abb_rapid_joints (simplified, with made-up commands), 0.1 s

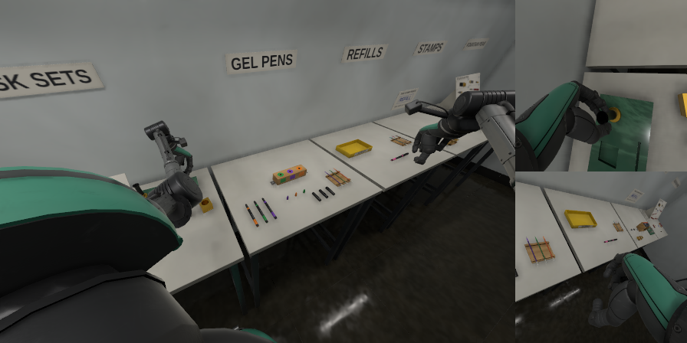R joints 81 -5 -21 26 14 -68 9, 728 -92 267, 0 -1 -100, 100 9 0, 26, tips 16 19 107, 16 76 108, 6 43 75, -10 40 66, -22 39 60. L joints 47 28 61 57 -14 -92 -55, 377 669 94, -34 -6 -94, -92 -18 34, 16, tips 15 -30 125, 24 -60 125, 6 -62 126, -10 -41 58, -22 -41 53. Torso joints 361. Base. Head 35 38. Camera 83 50 580, 63 45 -63, 57 -82 -2
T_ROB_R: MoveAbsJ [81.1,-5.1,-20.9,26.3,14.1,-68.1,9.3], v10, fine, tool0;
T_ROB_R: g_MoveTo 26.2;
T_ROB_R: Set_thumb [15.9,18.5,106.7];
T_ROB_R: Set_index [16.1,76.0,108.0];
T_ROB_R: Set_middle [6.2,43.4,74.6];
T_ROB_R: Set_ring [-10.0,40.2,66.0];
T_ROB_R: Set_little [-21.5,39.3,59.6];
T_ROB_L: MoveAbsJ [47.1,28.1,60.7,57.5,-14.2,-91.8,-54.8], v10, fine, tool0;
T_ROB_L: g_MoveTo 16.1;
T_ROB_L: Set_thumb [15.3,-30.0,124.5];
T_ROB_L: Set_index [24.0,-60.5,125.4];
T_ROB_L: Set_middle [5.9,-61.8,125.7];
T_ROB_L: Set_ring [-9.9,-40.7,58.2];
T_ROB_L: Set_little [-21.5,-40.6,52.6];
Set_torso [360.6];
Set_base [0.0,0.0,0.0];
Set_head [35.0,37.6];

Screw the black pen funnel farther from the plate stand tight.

T_ROB_R: g_MoveTo 26.8;
T_ROB_R: Set_thumb [16.0,18.4,106.8];
T_ROB_R: Set_index [15.8,76.1,108.0];
T_ROB_R: Set_middle [6.2,43.1,74.1];
T_ROB_R: Set_ring [-10.1,40.3,65.6];
T_ROB_R: Set_little [-21.3,39.3,59.7];
T_ROB_L: MoveAbsJ [47.2,30.2,58.9,54.2,-10.9,-93.8,-64.3], v150, fine, tool0;
T_ROB_L: g_MoveTo 0.5;
T_ROB_L: Set_thumb [16.4,-49.1,118.5];
T_ROB_L: Set_index [22.5,-52.7,122.7];
T_ROB_L: Set_middle [5.7,-51.2,121.0];
T_ROB_L: Set_ring [-9.9,-41.3,56.9];
T_ROB_L: Set_little [-21.5,-41.5,51.0];
Set_head [35.0,37.5];
